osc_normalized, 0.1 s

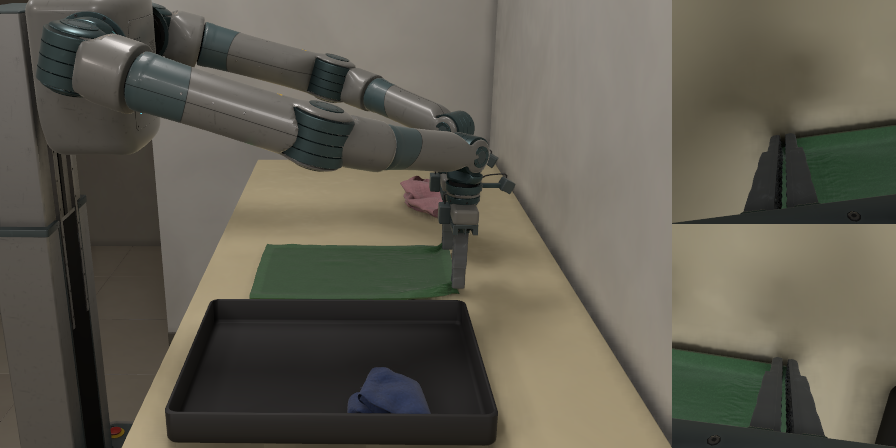R 747 -107 27, -1 0 -100, 0 -100 0, 6. L 748 110 26, -1 0 -100, -1 -100 0, 5. Base. Camera 555 -1579 653, -3 94 -33, 100 3 -1

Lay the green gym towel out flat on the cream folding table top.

[0.002, -0.006, 0.002, 0.000, 0.000, 0.000, 0.89, 0.000, 0.000, 0.000, 0.000, 0.000, 0.000, 0.89, 0.000, 0.000, 0.000]
